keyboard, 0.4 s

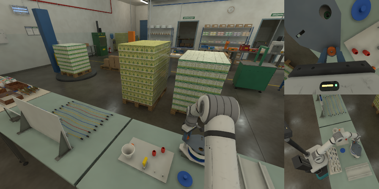R 322 677 611, 1 100 0, -82 1 -57, 28. Base. Camera 838, 0 48 88, 100 0 0

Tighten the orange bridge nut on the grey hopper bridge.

> e47 x28
